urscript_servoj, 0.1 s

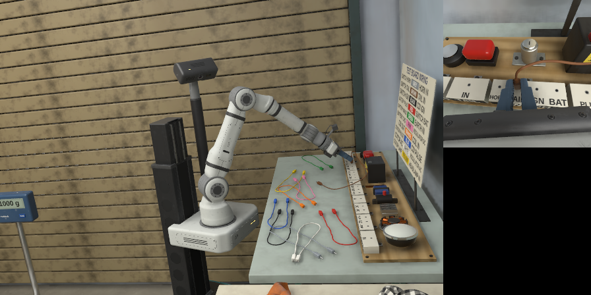R joints -50 21 109 -89 16 104, 521 458 885, 68 39 -63, 49 -87 -1, 11. Torso joints 307. Base. Camera 1146 -1566 1534, -53 81 -25, 85 51 -12
servoj([-0.8765, 0.3705, 1.9084, -1.5607, 0.2773, 1.8071])
rq_move(230)
set_torso([0.307])
set_base([0.000, 0.000, 0.0000])

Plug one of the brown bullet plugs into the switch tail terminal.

servoj([-0.8740, 0.3908, 1.9080, -1.5814, 0.2739, 1.8285])
rq_move(254)
set_base([0.000, 0.000, 0.0001])
